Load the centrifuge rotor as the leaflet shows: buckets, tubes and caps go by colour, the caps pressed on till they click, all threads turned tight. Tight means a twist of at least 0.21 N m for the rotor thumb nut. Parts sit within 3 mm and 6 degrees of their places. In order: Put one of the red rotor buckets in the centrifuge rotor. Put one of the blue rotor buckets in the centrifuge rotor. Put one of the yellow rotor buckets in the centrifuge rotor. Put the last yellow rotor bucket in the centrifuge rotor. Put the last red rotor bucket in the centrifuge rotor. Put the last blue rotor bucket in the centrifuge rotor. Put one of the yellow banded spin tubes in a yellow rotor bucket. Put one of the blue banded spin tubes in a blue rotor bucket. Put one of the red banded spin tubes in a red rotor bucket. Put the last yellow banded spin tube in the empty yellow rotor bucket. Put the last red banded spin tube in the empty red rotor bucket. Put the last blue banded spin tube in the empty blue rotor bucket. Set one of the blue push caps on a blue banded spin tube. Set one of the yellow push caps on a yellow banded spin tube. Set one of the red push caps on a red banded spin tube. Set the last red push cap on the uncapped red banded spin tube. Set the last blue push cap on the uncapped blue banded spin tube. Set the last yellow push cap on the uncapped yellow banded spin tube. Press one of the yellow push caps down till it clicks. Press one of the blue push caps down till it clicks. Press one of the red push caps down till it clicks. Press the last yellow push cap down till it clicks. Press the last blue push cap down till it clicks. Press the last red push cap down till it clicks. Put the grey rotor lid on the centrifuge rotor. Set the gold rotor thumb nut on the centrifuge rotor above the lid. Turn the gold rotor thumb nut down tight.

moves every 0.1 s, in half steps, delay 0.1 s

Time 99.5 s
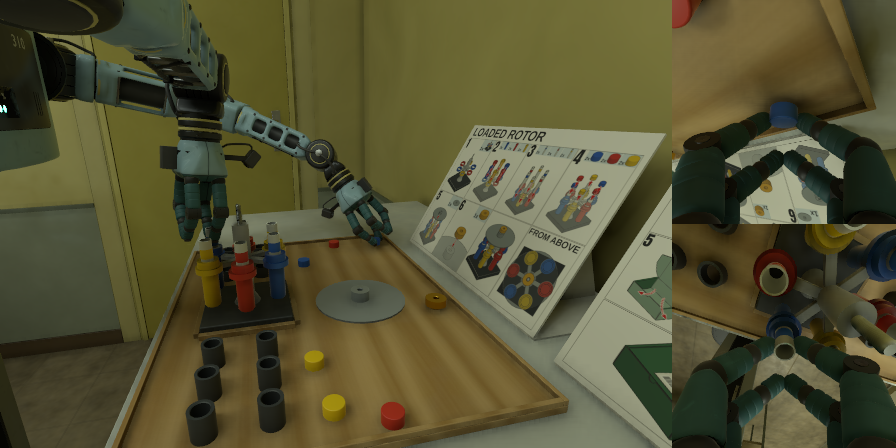C516 R447541385489599490558498419013t518486631i519515631m481507628r481493629e454472316 L522564452558577473542500591018t519517631i519483631m481493628r481507628e420492476

R498490497t500493500i500505500m500508501r500492501 L444410449500506500500t500497499i500506498m500496501r500504501
R496476498m500509502r500490502 L424410432500508500500t500496499i500507498m500498501r500502501
R502460493500496500500t500497500m500509502r500491502 L411420419500510500500t500495498i500508497m500501500r500499500
R511448482498492501500i500501500 L404430412498510501500t500494498i500509497e475416526
R532448459498486504500t500498500i500502500m500507501r500493501 L401438409500512503500t500493498i500510497m500503499r500496499e472442526
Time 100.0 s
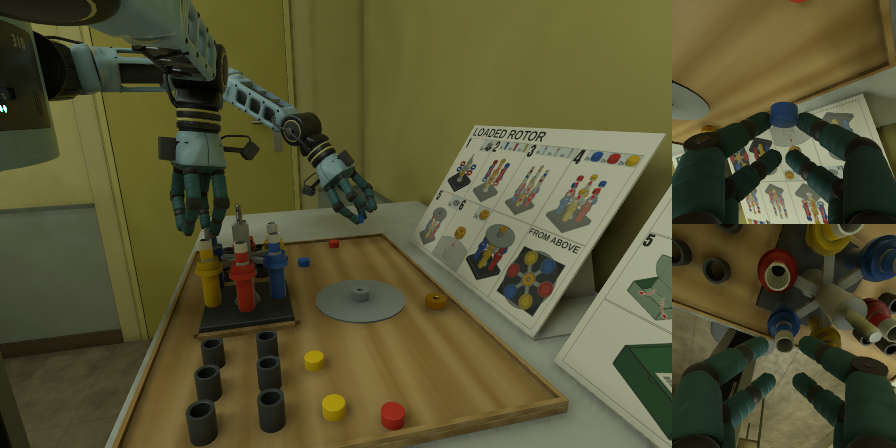C516 R447537385490599489561498420025t518479631i519520631m481516630r481483630e454471315 L510548441558576471546499589018t519517631i519482631m481491629r481509629e416474485

R552460433495478506500 L399444406500512503500t500493498i500512496m500504498r500496498e476458521
R568478414493470508500 L399448406500512500500e478464517
R577496402492466509500 L399452403500512500500e483468510
R580508400490464510500 L397458403500512500500e490472503
R580518400489464508500 L397462403498512501500e498478494
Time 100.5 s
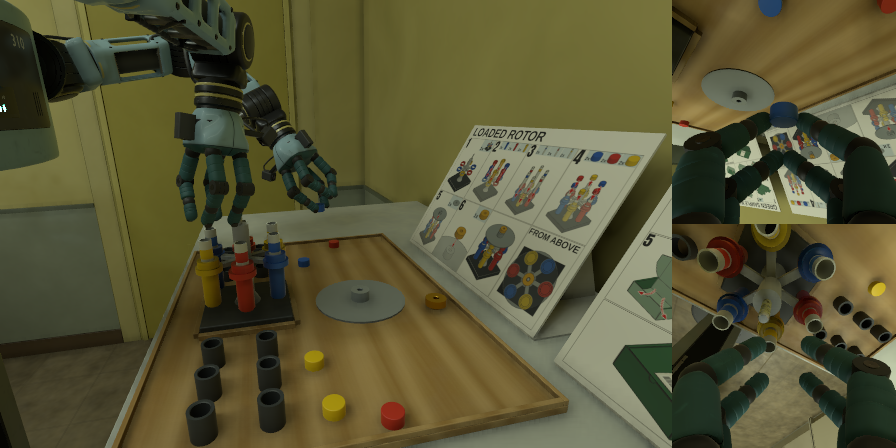C516 R459531370487598484574499432028t518478631i519522631m481522631r481478631e451469306 L490537422555576467552499585018t519517631i519483631m481493628r481506628e411463489

R580524400489464508500 L397464403498512501500e503480490
R578530401488464507500 L397468403498512501500e508484487
R578536401488464507500 L395470401500512500500e516488478
R578542404489466506500 L394476399500512500500
R576548405488466504500 L398482404500512500500e528514471
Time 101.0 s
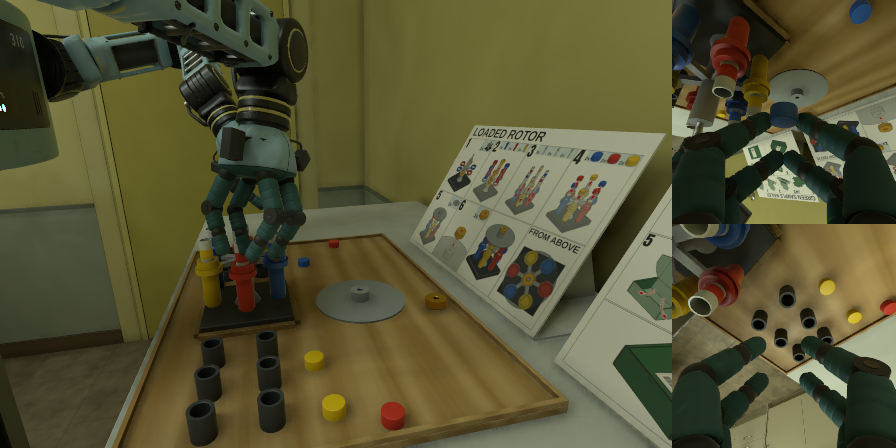C516 R475536350486595474588500453029t518478631i519522631m481522631r481478631e448471298 L470530402552576462559499581018t519517631i519483631m481493628r481506628e411459488

R574554409488466504500 L405490411498510501500e533530468
R569562413487466502500 L423498428498508501500e531540474
R567572417488468501500 L446508451498506501500e524542479
R559580428490472500500 L467510472t500495498i500509497m500499500r500501500e516536488
R547584442493478500500 L483508488t500497499i499505498m500496501r500504501
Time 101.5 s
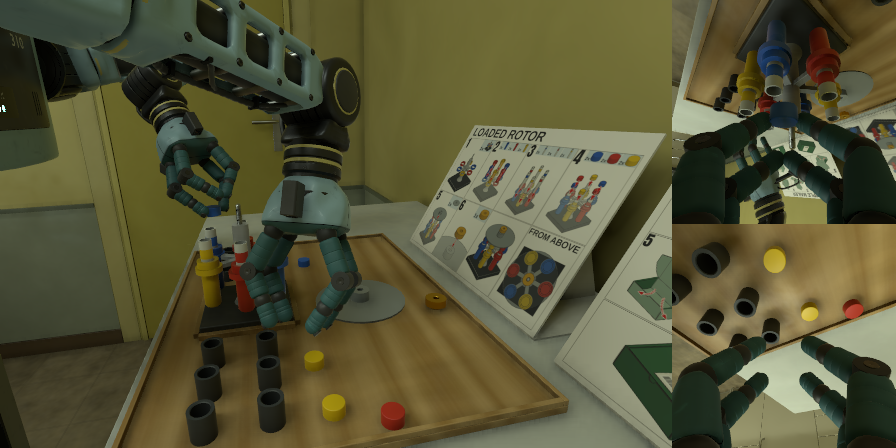C516 R491548331490593464597501474029t518477631i519522631m481522631r481478631e447475296 L454529386550577459563500577018t519517631i519483631m481493628r481507628e417464482

R531576462494484499500
R516562478 Lm500497501r500503501
R507542490
R500522497499498498500
hold
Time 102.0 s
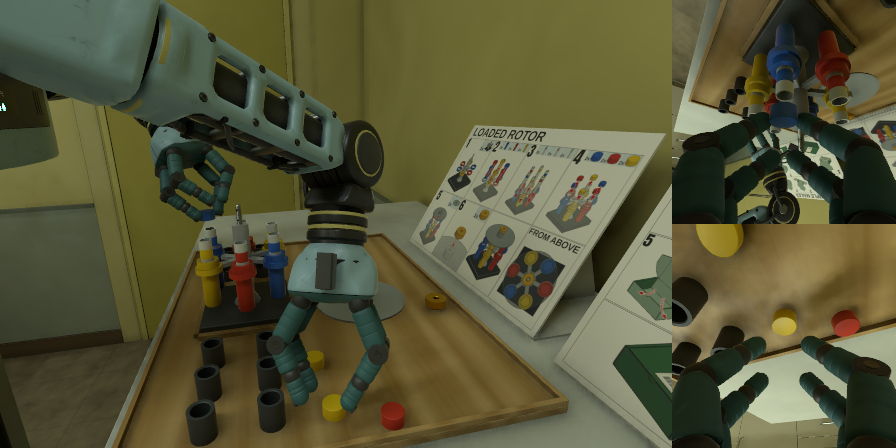C516 R496562325492592460598501482029t518477631i519522631m481522631r481478631e448481299 L452530385549577459564500577019t519517631i519482631m481489629r481510629e418467481

hold
hold
R498498501
hold
R500498503 L497500502
R500496503 L498502504
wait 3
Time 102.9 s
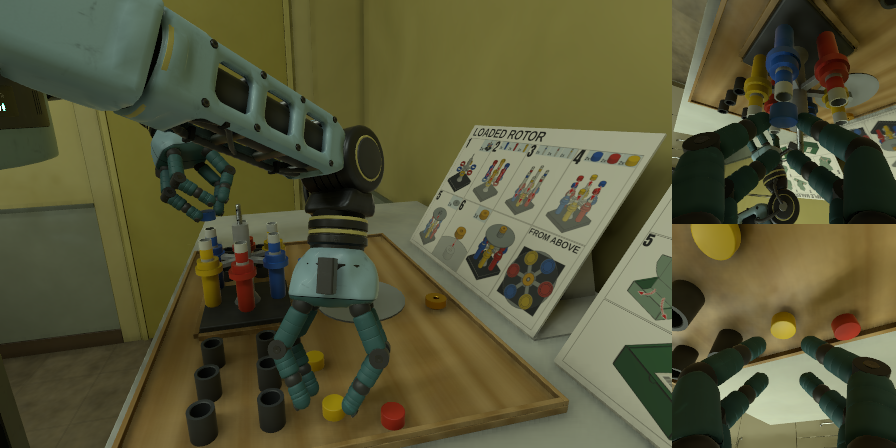C516 R497562325493591460598500483029t518477631i519522631m481522631r481478631e448481299 L452530386549577459564500577019t519517631i519482631m481489629r481510629e418467481

hold
R498502501499498498500 L499506498500502500500
R497508502499496498500 L500514497501502502500e503522500
R497518502 L502524496e506534498
R497524502 L500528497e504540502
R498522501 L500524500
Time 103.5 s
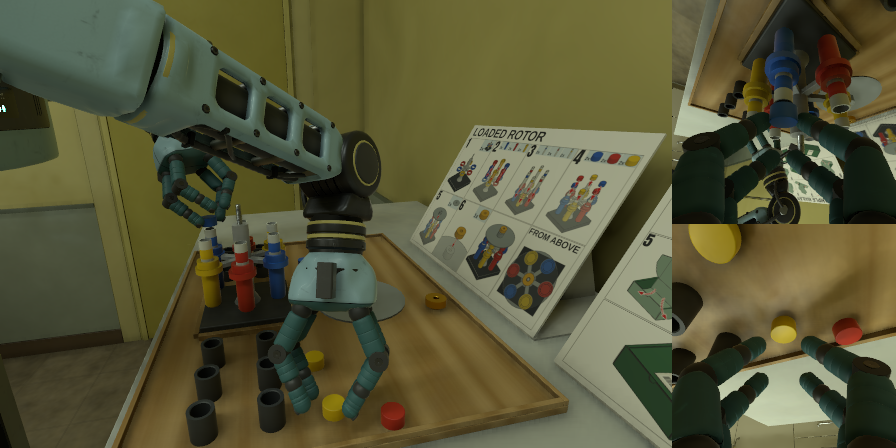C516 R497564325494591460599500484029t518477631i519522631m481522631r481478631e449482299 L453533385548577459565500576019t519517631i519482631m481489629r481510629e418469481

R498518501t500506500i500495500m500495500r500506500 L498518501
R498508501t500511500m500490500r500510500
R498504501500502500500t500508500i500495500r500510500
R496500501t500501500i500499500m500495500r500505500
Rt500502499i500497499m500499500r500501500
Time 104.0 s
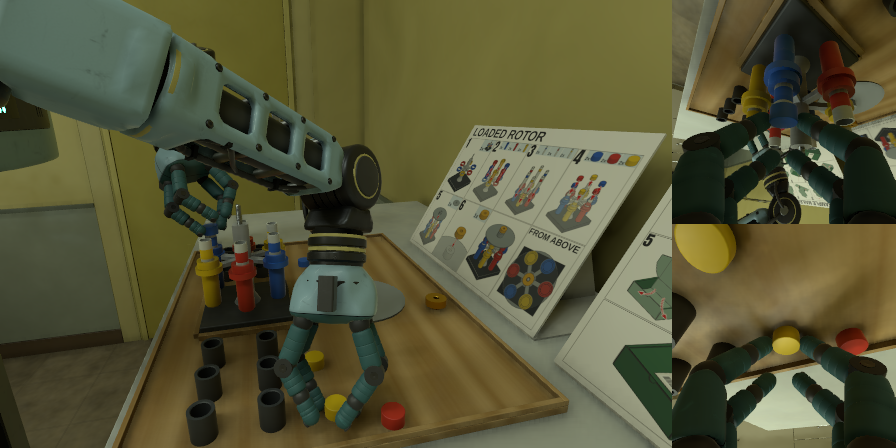C516 R497567325494591460599500484021t518484632i519520632m481514631r481486631e449483300 L453536385548577459565500576019t519517631i519482631m481489629r481510629e419473481

Rt500505498i500491497m500496498r500504498
Rt500509497i500486495m500491496r500509496
Rt500509497r500509496
hold
R498500501 Lt500498499i500503499
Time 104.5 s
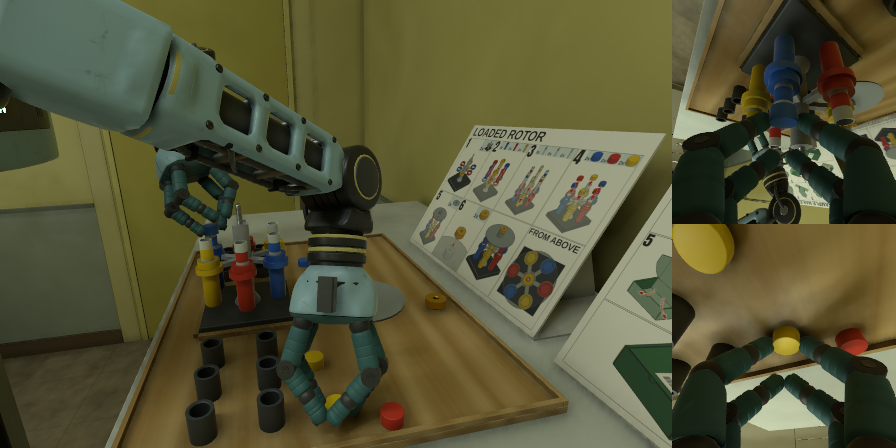C516 R496567325493591460599500483019t518485631i519519631m481507628r481493628e449484300 L453536385548577459565500576019t519517631i519482631m481489629r481510629e419473481

L498500501500502500500t500499500i500500499
R498492501 L498500501500504500500t500502500i500498500m500498500r500502500
R497478502 L498500501500506500500t500505500i500496500m500495500r500505500
R489454508t500507498i500488497m500499500r500501500 L497498500i500496500
R477426520t500504499i500492498m500503501r500497501e499462488 L497494500t500503500i500497500m500494500r500507500
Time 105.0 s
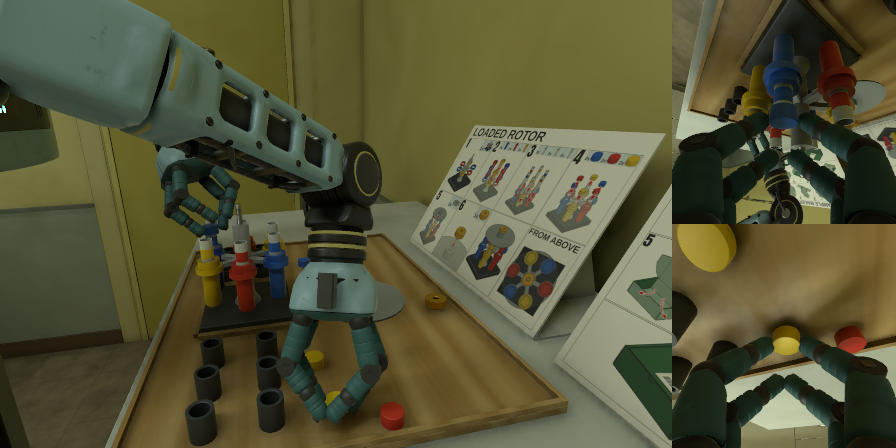C516 R496565325493591460599500484018t518485631i519519631m481507628r481493628e449483300 L453536385547577458566500575025t519520631i519479631m481487629r481513629e419473481

R460408537i500493498m500504501r500496501 L496484501i500499500m500494501r500507501
R445402554i500492498m500502501r500498501 L497472502m500494501
R432406566500502500500t500506498i500491497m500499500r500501500 L508466517500502500500m500495502r500505502e488472514
R424414575t500507498i500489497 L526468541501506502500
R417424580i500488496m500496498r500504498 L544480569502512503500t500501500
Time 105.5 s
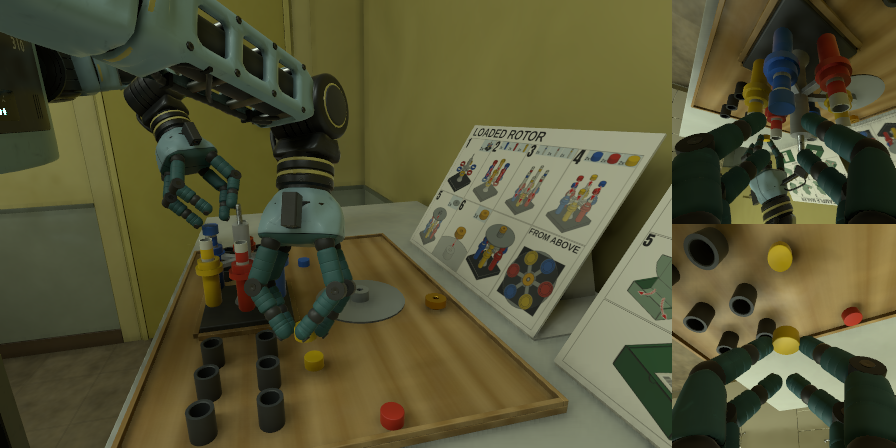C516 R488548334494592460599499484019t518484631i519519631m481509629r481491629e448475297 L454532386547577457567500574028t519522631i519477631m481479630r481521630e418471482

R415432584t500508497i500487496m500496498r500504498 L561496594502514503500
R411440587 L571508607505516504500r500501500
R410444590 L575516614505518504500
R407452590e517474552 L575524614505518504500
R407458590e517466562 L575530614505518504500
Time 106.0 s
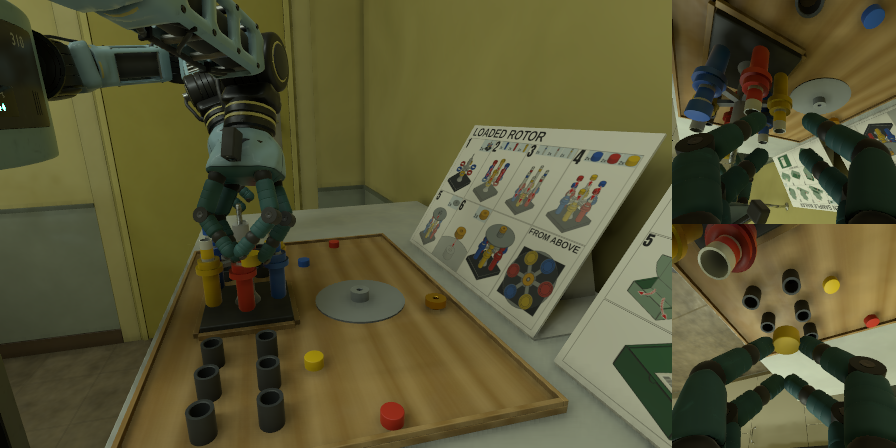C516 R470535352494591460599499483018t518485631i519519631m481507628r481493628e449469301 L467532405540580455575501566029t519523631i519478631m481478631r481522631e408468493

R411468587e516468568 L574534612507518502500
R416478581 L573538610506518501500
R430492567 L572544609506518501500
R451506544 L571550607506516501500
R472512526 L570556603507516502500
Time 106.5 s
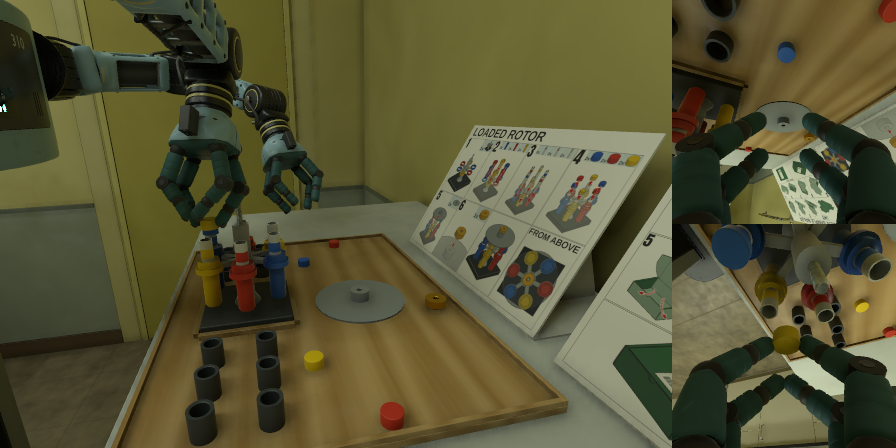C516 R454529368494591460599499483018t518485631i519519631m481507628r481493628e452464314 L482540428532582453583500556029t519523631i519478631m481478631r481523631e404474497

R486510511 L567564600507516502500
L562572589506514501500
L551578574506512501500
L535574554504510499500
L520562533504506499500
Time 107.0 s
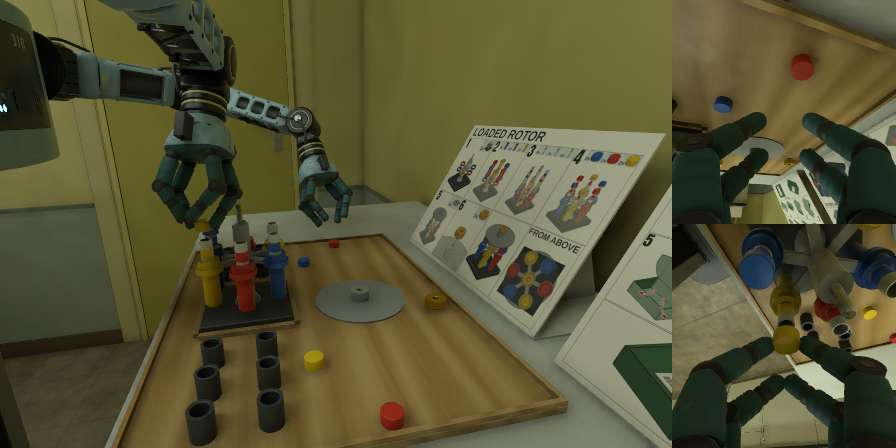C516 R452531370493591460599500483018t518485631i519519631m481507628r481493628e453465318 L495554448525584452588501548029t519523631i519478631m481478631r481523631e409484492

L508542514
hold
hold
hold
hold
hold
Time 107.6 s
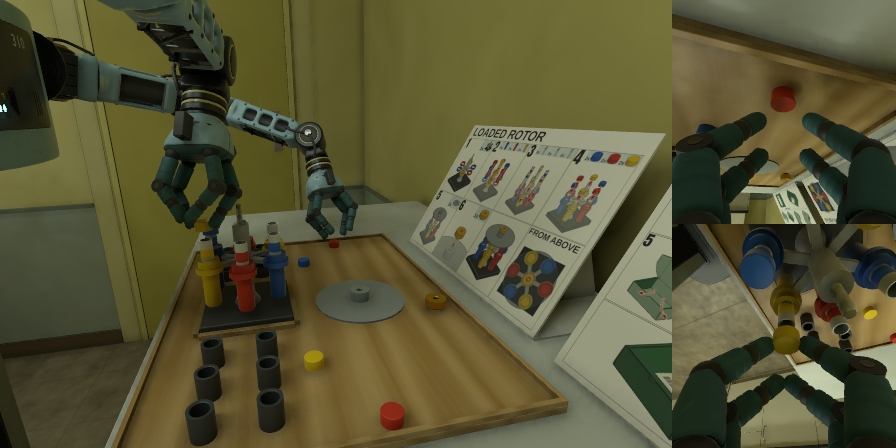C516 R452531370493591460599500483018t518485631i519519631m481507628r481493628e453465318 L497561451525585453589500546029t519523631i519478631m481478631r481523631e412490488

hold
R498500497
L498498497
hold
R498500497
L498496497
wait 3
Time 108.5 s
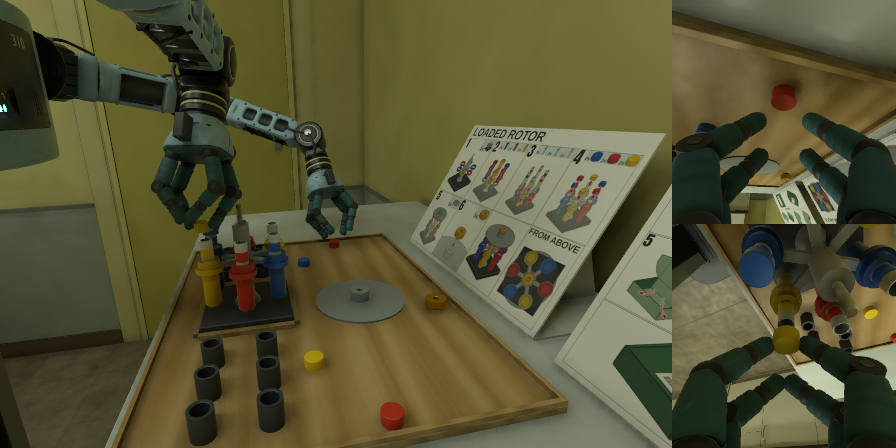C516 R452531370493591460599500483018t518485631i519519631m481507628r481493628e453465317 L497561450525585453589500546029t519523631i519478631m481478631r481523631e412489488

R499506498501500502500 L499504498500498500500
R500514500502500503500 L498510497500496500500
R500524500 L498520497
R500528500 L498526497
R500524500 L499526498
R499518498 L499520498t500495500i500505500m500506500r500494500
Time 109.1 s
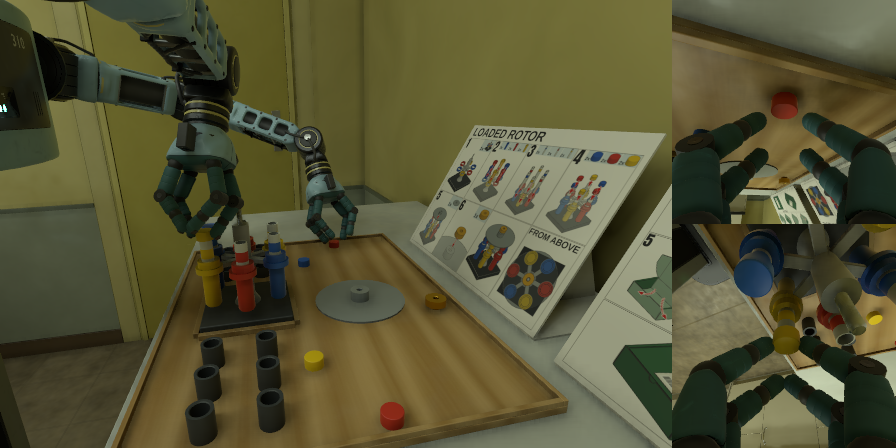C516 R452535370492592461598501483018t518485631i519519631m481507628r481493628e453466317 L497564450525585453588500548029t519523631i519478631m481478631r481523631e412491488

Lt500497500i500501500m500502500r500498500
L497504500500502500500t500496499i500506498m500507498r500493498
Lt500496500i500504500m500505500r500495500
Rt500505499i499490497m500501501r500499501
Rt500503499i499493498m500504502r500496502 Lt500502501i500498501m500503501r500497501
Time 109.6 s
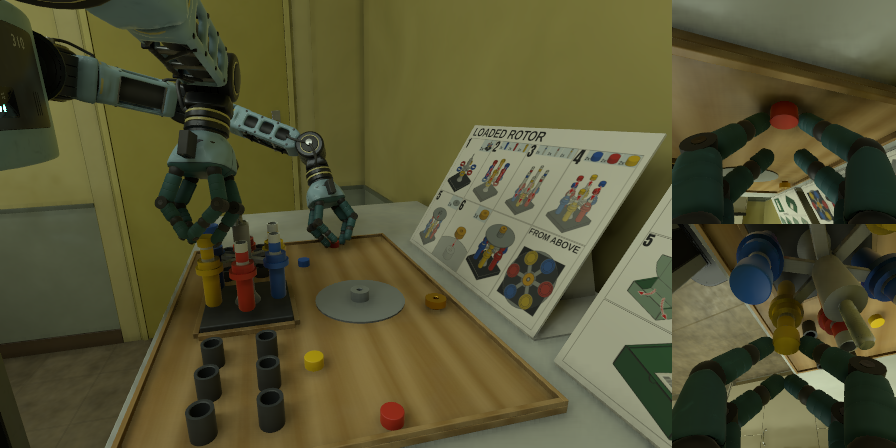C516 R452537370492592461599501483018t518485631i519519631m481507628r481493628e454467317 L498566450525585453588500547021t519519631i519481630m481484630r481516630e413492486

Ri499493498 Lt500502500m500504500r500496500
Ri499493498 L498500497t500497499i500504499m500503499r500497499
Ri499493498r500499500 Lt500493498i500509497m500507497r500493497
Rt500502500i500496499m500500499 L498492497t500491497i500512496m500509496r500491496
R497500500501498502500t500500501i500501500m500499500r500501500 L498476497t500493498i500512496
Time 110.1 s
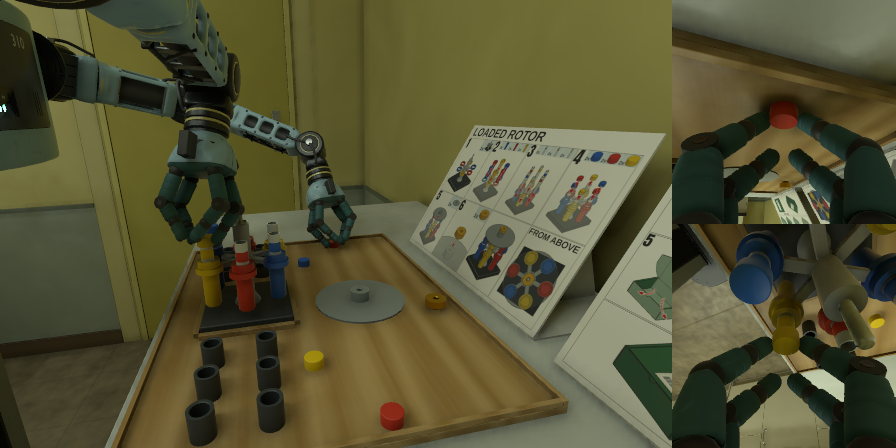C516 R452537370492592461599501483019t518484631i519519631m481511630r481490629e454468317 L497566450525585453588500547019t518517631i519482631m481490630r481511630e413492486

R499500498501496502500t500498500i500502500m500501500r500499500 L490450487500502500500t500493498i500512496
R499500498500494500500t500496499i500504500m500504500r500496500 L480422470500504500500
R499496498t500493499i500506500m500509501r500490501 L466404448500508500500
R497492500t500495500m500510501r500490501 L454400429500510500500e485438526
R499484498t500497500i500500499m500508501r500491501 L443408415500512500500
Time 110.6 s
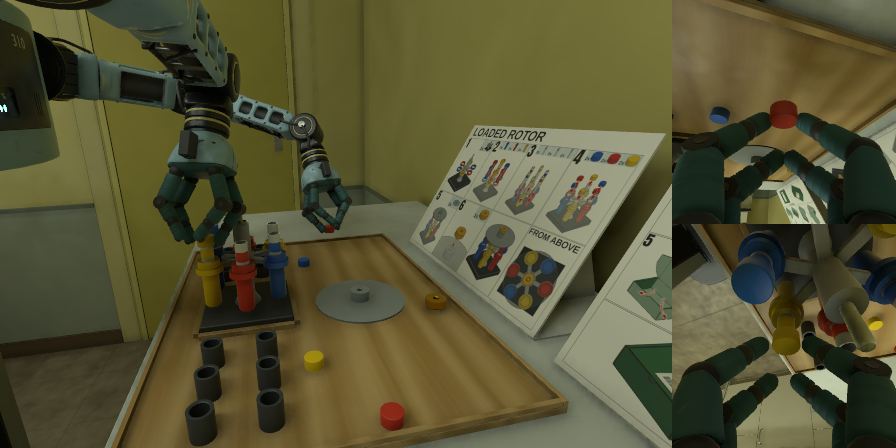C516 R452536370493592461599502485029t518479631i519524631m481515630r481485630e454468317 L494554445524585453589500545018t518517630i519482630m481493628r481507628e411486490

R500474497i500498500m500505501 L437418402500514500500
R514470485502496499500m500503501 L433426398500514500500
R536472468504492499500i500498500 L429432393498514501500
R562484446504488499500 L428440391498516501500
R586498428504486499500m500501500 L426446388498516501500
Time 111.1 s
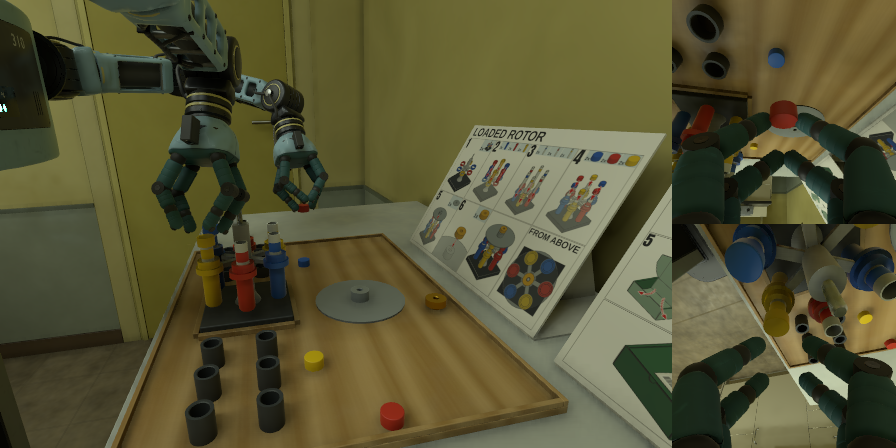C516 R455532368494592462599502488030t518477631i519523631m481522631r481478631e453465315 L482538425520585451593499537018t518517630i519482630m481493628r481507628e408475494

R597510417506484498500 L426452385498516501500
R602520413506482498500 L425458384500516500500
R602528413506482498500 L427468387500516500500
R603532415506480498500 L432480396500514500500e530474463
R602536416506480498500 L445492416498512501500
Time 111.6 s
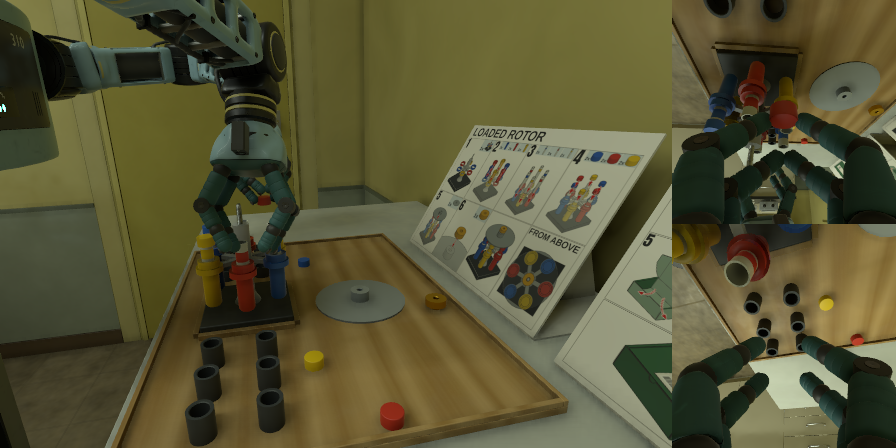C516 R476535351498594465600502499030t518477631i519523631m481522631r481478631e449467302 L467530402515585450596499527018t518517630i519482630m481493628r481507628e411469490

R602542416505480496500 L460506443
R600548417505482496500e492520479 L476510468498506501500
R599552418505482496500e498522491 L488508487
R594558422506482498500e500524497
R591566424506482498500
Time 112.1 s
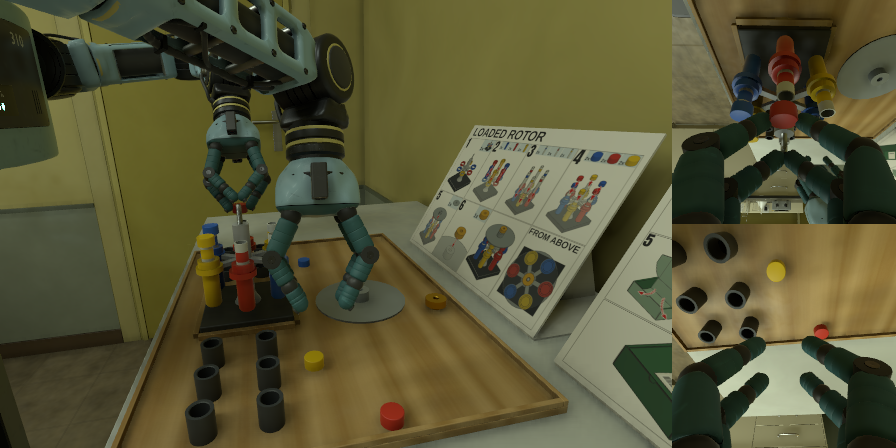C516 R497544334502595470599501512030t518477631i519523631m481522631r481478631e447471296 L461530392512585449598500522018t518517630i519482630m481493628r481507628e415467485

R582572433505484496500
R570578443503488498500
R550572460503490498500
R529560478
R513540490
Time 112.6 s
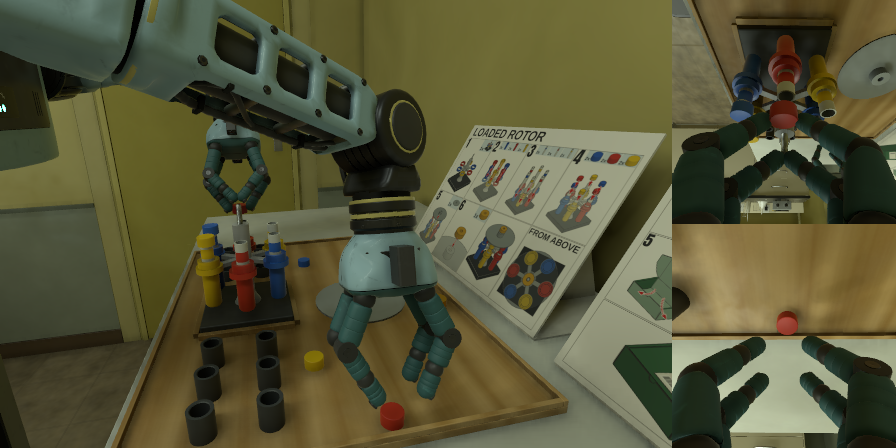C516 R512559322505596473598501521030t518477631i519523631m481522631r481478631e448478298 L461530392512585448598500522018t518517630i519482630m481493628r481507628e415467485

hold
hold
R497500502499500498500
hold
hold
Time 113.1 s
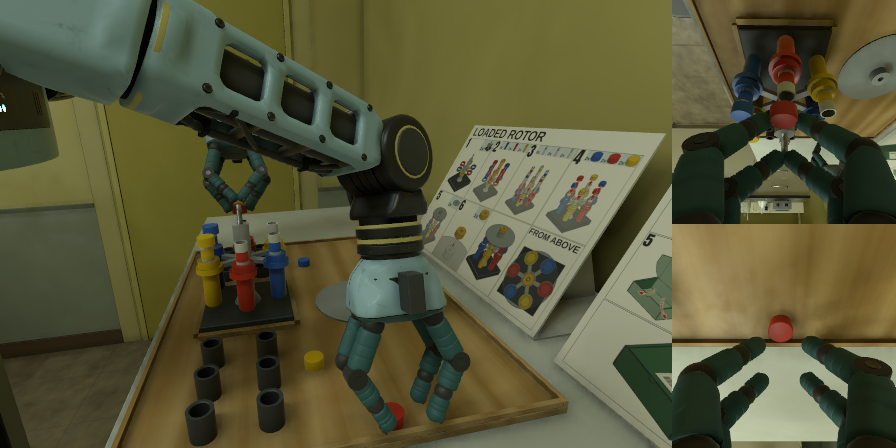C516 R513563321506596473598500522030t518477631i519523631m481522631r481478631e449481299 L461530392512585448598500522018t518517630i519482630m481493628r481507628e415467485

hold
hold
L497500502
R497498502
hold
L497500502
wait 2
R496500501500498500500 L500508500502500499500
R493506500 L500516500503498498500
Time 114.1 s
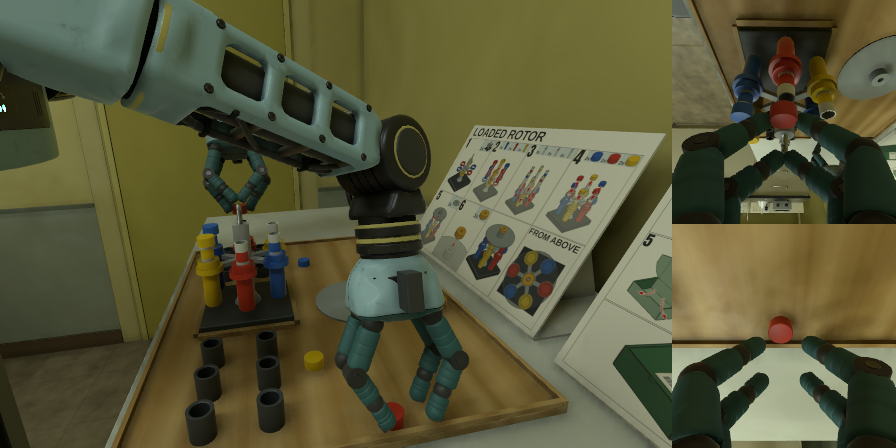C516 R513563322506596473598500522030t518477631i519523631m481522631r481478631e449481299 L461531393512585448598500522018t518517630i519482630m481493628r481507628e415467485

R492516499 L502524499
R494522499 L500528500
R497522500 L500524500
R498516501t500506500i500494500m500494500r500505501 L498518501
R497510500t500503500i500498500m500498500r500501500
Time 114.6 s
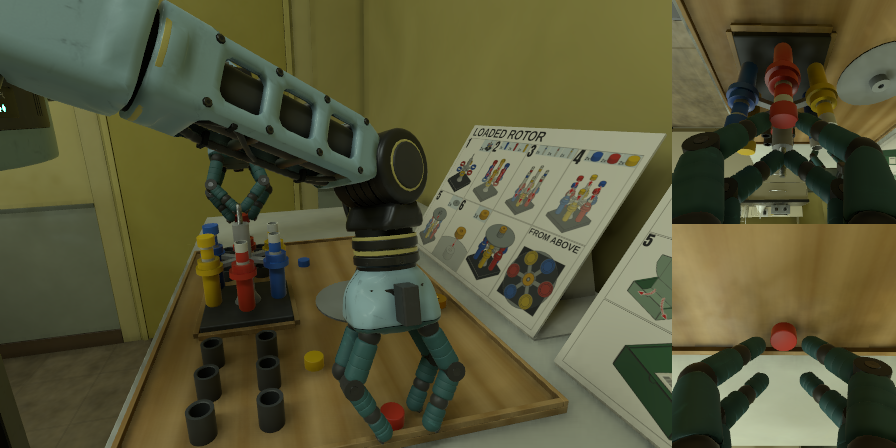C516 R512566322506596473597500523030t518477631i519523631m481522631r481478631e449482300 L461535393513585450597499522018t518517630i519482630m481493628r481507628e416468484

R497504500500502500500t500505499i500493498m500493498r500506499 L497504502
Rt500505500i500495500m500495500r500505500
hold
Rt500499501i500501501m500497501r500503501
R498500501t500499500i500501500m500496501r500504501
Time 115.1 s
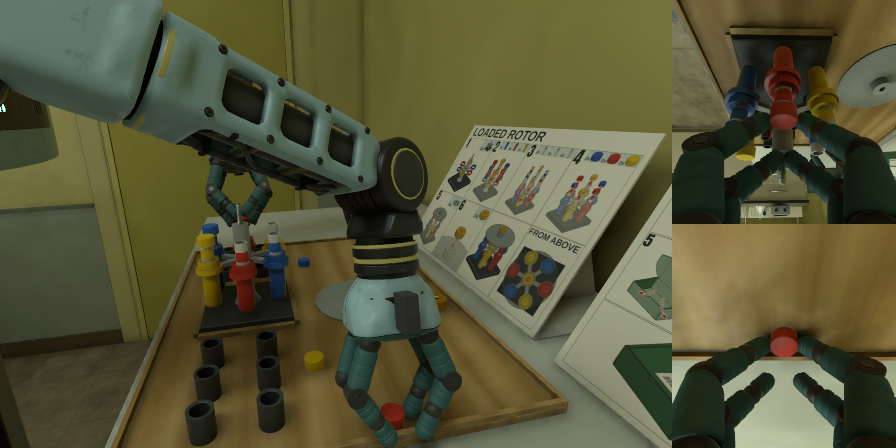C516 R512567322506596473598500522021t518482631i519519631m481516631r481484631e449483300 L461536393513585450597498523018t518517630i519482630m481493628r481507628e416469484

Rt500504498i500494498m500497499r500503499
Rt500508497i500489496m500493496r500508496
R497492502t500510497i500487496m500491496r500509496 Lt500497499i500506498m500501499r500499499
R497478502 L497500500500498500500t500501500i500499500m500499500r500499500
R489452508i500487496m500496498 L497500500500496500500t500502500i500498500m500498500r500502500
